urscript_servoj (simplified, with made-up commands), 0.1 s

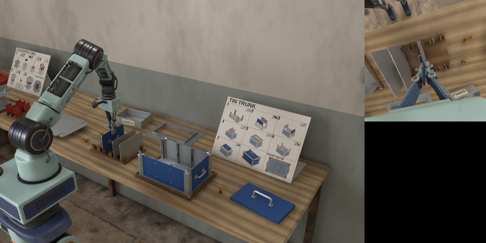R joints 0 52 30 86 -29 49 39, 565 202 118, 1 4 -100, 0 100 4, 1. Torso joints 442. Base. Camera -521 -1035 972, 72 53 -45, 58 -81 -3
servoj([0.0007, 0.9014, 0.5262, 1.5006, -0.5007, 0.8568, 0.6853])
rq_move(253)
set_torso([0.442])
set_base([0.000, 0.000, 0.0000])

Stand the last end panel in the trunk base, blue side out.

servoj([0.0067, 0.8446, 0.5407, 1.4955, -0.4764, 0.9133, 0.6727])
rq_move(255)
